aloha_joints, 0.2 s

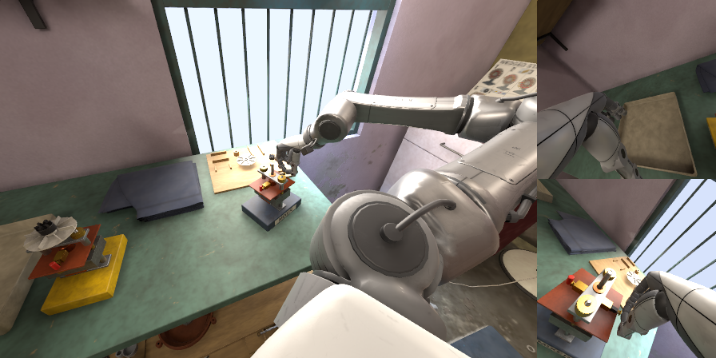R joints 100 139 -109 126 -96 45 -161, 364 -524 112, 5 -1 -100, 98 -18 5, 0, tips 19 45 122, 20 57 124, 6 47 77, -11 44 69. L joints 78 57 -44 115 67 -99 66, 658 189 276, 0 0 -100, -100 0 0, 104, tips 9 10 133, 25 -112 135, 6 -113 135, -11 -113 131. Torso joints 626. Base. Head -54 38. Camera 104 -71 497, 46 -63 -62, -81 -59 0
[1.353, 1.000, -0.766, 2.001, 1.162, -1.732, 1.149, 1.00, 0.009, 0.010, 0.133, 0.025, -0.112, 0.135, 0.006, -0.113, 0.135, -0.011, -0.113, 0.131, 1.753, 2.435, -1.907, 2.199, -1.677, 0.787, -2.802, 0.00, 0.019, 0.045, 0.122, 0.020, 0.057, 0.124, 0.006, 0.047, 0.077, -0.011, 0.044, 0.069, 0.626, 0.000, 0.000, 0.000, -0.938, 0.672]

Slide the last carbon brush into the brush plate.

[1.353, 1.000, -0.766, 2.001, 1.162, -1.732, 1.149, 1.00, 0.009, 0.010, 0.133, 0.025, -0.112, 0.135, 0.006, -0.113, 0.135, -0.011, -0.113, 0.131, 1.750, 2.428, -1.900, 2.217, -1.694, 0.792, -2.769, 0.00, 0.020, 0.048, 0.121, 0.020, 0.054, 0.122, 0.007, 0.047, 0.075, -0.011, 0.044, 0.066, 0.626, 0.000, 0.000, 0.000, -0.938, 0.672]
